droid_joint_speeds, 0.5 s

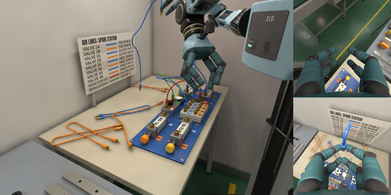R joints 133 88 -85 131 -94 95 -42, 421 -346 533, 74 -10 -67, -14 -99 0, 8, tips 19 -9 131, 19 16 131, -19 5 130, -19 -5 130. L joints 134 21 -127 115 -61 100 83, 355 201 338, -12 63 -77, 98 19 0, 26, tips 19 21 131, 19 -21 131, -19 -21 131, -19 21 131. Torso joints 842. Base. Camera 501 652 495, 2 -92 -40, -100 -1 -2

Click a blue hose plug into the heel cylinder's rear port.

[0.00, 0.00, 0.00, 0.00, 0.00, 0.00, 0.00, 1.00, 0.000, 0.000, 0.000, 0.000, 0.000, 0.000, 0.000, 0.000, 0.000, 0.000, 0.000, 0.000, 0.00, 0.00, 0.00, 0.01, 0.00, 0.00, 0.00, 0.77, 0.000, 0.000, 0.000, 0.000, 0.000, 0.000, 0.000, 0.000, 0.000, 0.000, 0.000, 0.000, 0.000, 0.000, 0.000, 0.000]
